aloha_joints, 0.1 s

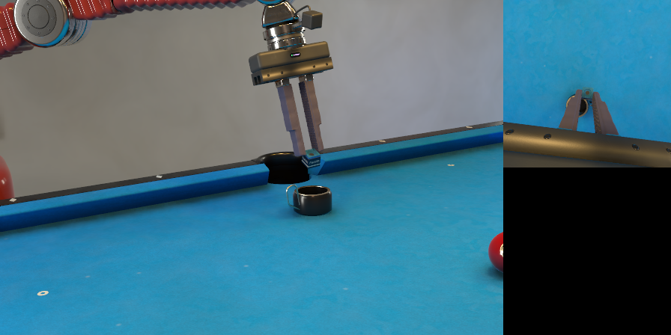R joints -52 69 22 -7 78 57, 567 641 890, 22 8 -97, -7 -99 -9, 22. Camera 1433 123 1105, -88 42 -24, 44 90 -5
[-0.905, 1.205, 0.385, -0.126, 1.355, 0.997, 0.17]

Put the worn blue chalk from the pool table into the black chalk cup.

[-0.922, 1.220, 0.365, -0.031, 1.396, 1.000, 0.00]
